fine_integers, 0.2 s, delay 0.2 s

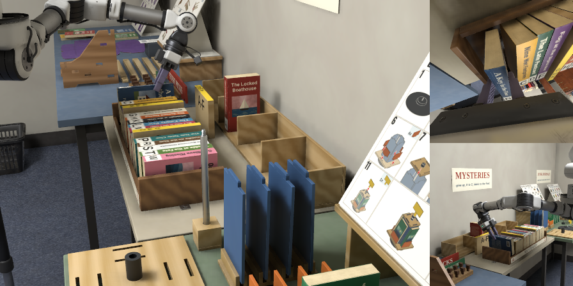R 656 228 132, -51 -13 -85, -3 -99 17, 29. Base. Camera 355 -1510 630, 25 89 -37, 96 -28 -2
65578,22782,13155,28831,-1100,-7804,2884,0,0,0

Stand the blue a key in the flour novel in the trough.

65492,21604,10266,28827,-1098,-7851,4389,-8,16,2
